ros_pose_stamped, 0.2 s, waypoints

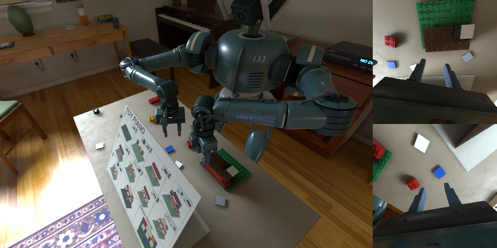R 373 -175 84, 0 0 -100, 56 -83 0, 46. L 435 -1 107, 0 1 -100, 65 76 0, 46. Base. Camera 817 177 633, -63 -40 -66, -51 86 -4
right_pose: {position: {x: 0.3730, y: -0.1746, z: 0.0838}, orientation: {x: -0.956, y: -0.295, z: -0.002, w: 0.000}}
right_gripper: {position: 0.0457}
left_pose: {position: {x: 0.4350, y: -0.0006, z: 0.1074}, orientation: {x: -0.346, y: -0.938, z: -0.003, w: 0.003}}
left_gripper: {position: 0.0457}
base: {forward: 0.0000, left: 0.0000, turn_left: 0.000}

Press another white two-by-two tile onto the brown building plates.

right_pose: {position: {x: 0.3642, y: -0.2394, z: 0.0798}, orientation: {x: -0.972, y: -0.236, z: -0.001, w: -0.004}}
left_pose: {position: {x: 0.4465, y: -0.0595, z: 0.0964}, orientation: {x: -0.237, y: -0.971, z: 0.001, w: 0.002}}
